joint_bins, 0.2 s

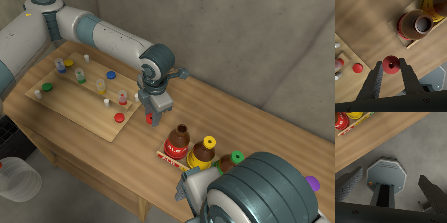R joints 104 18 -80 117 -72 96 -78, 442 -4 389, 0 0 -100, 0 -100 0, 128. L joints 70 65 -72 121 83 -94 63, 495 364 191, -1 0 -100, 16 -99 0, 38. Torso joints 802. Base. Camera 334 -6 848, 28 48 -83, 92 -37 10

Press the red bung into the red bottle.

128 128 128 128 128 128 128 255 137 108 130 111 131 118 130 0 128 128 128 128
